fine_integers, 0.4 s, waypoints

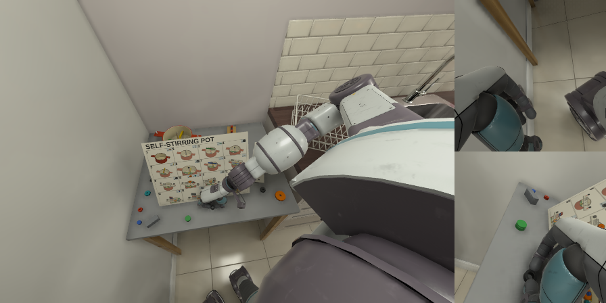R 357 -142 800, -5 9 -100, 61 79 4, 6, tips 24 38 134, 27 74 136, 9 54 93. L 79 221 561, -45 -1 -89, -89 0 45, 30, tips 21 -33 153, 30 -83 154, 6 -83 155. Base. Head -36 51. Camera 103 -45 1533, 51 -37 -78, -59 -81 0
35695,-14183,79968,-9911,-29029,-1011,619,2380,3782,13358,2650,7450,13593,876,5432,9271,7854,22137,56077,19651,-19551,-4584,2960,2097,-3314,15294,2963,-8292,15436,597,-8335,15486,0,0,0,-6285,8909

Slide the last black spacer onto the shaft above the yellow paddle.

35753,-14194,80371,-9912,-29028,-1010,0,2503,4382,13041,2752,6956,13277,878,5426,8703,7826,22142,56074,19641,-19542,-4626,2979,2096,-3293,15296,2963,-8358,15456,600,-8363,15451,-44,-31,-4,-6153,8909
